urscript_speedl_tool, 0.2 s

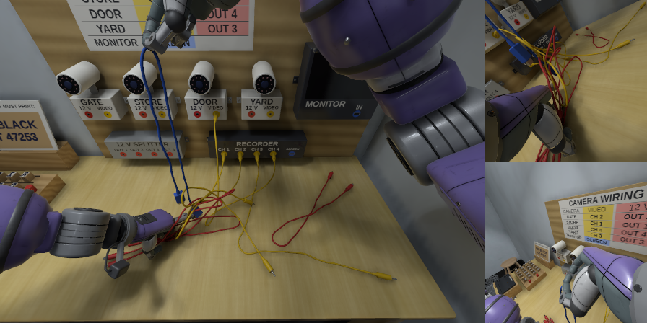R -124 74 293, -61 74 -28, -42 1 91, 0, tips 18 39 107, 19 51 109, 7 45 62, -10 43 56. L -195 510 242, -1 100 -2, -58 -3 -81, 52, tips 17 -27 106, 26 -144 96, 6 -43 74, -10 -40 66. Base. Head 0 43. Camera 515, 0 68 74, 100 0 0

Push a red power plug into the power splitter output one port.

speedl(in_tool([0.053, 0.019, -0.059, 0.08, 0.00, -0.08]), a=5) # right
rq_move(255) # right
set_thumb([0.000, 0.000, 0.000]) # right
set_index([0.000, 0.000, 0.000]) # right
set_middle([0.000, 0.000, 0.000]) # right
set_ring([0.000, 0.000, 0.000]) # right
speedl(in_tool([0.000, 0.000, 0.000, 0.00, 0.00, 0.00]), a=5) # left
rq_move(118) # left
set_thumb([0.000, 0.000, 0.000]) # left
set_index([0.000, 0.000, 0.000]) # left
set_middle([0.000, 0.000, 0.000]) # left
set_ring([0.000, 0.000, 0.000]) # left
set_base([0.000, 0.000, 0.00])
set_head([0.00, 0.00])
